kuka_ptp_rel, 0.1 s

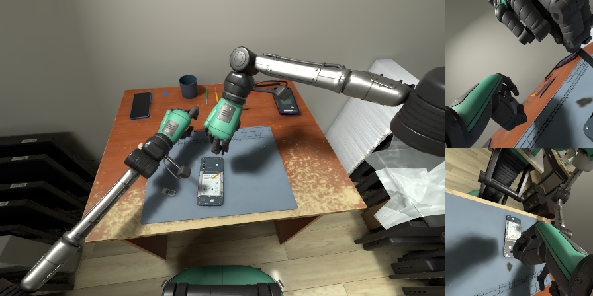R joints 91 21 -93 76 118 -84 -104, 464 -6 846, 10 6 -99, -89 45 -6, 0, tips 13 38 125, 21 48 122, 4 54 123, -9 33 67, -19 34 62. L joints 13 29 -27 104 -3 -8 23, 582 95 824, 73 -26 -63, -52 38 -76, 10, tips 17 -29 107, 18 -65 108, 6 -43 74, -10 -40 66, -21 -40 60. Torso joints 217. Base. Head 0 44. Camera 148 0 1258, 60 0 -80, 0 -100 0

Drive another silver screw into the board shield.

R: PTP_REL {A1 0.66, A2 1.01, A3 -0.97, A4 1.37, A5 0.68, A6 2.40, A7 2.53}
R: GRIP(0.4)
L: GRIP(10.3)
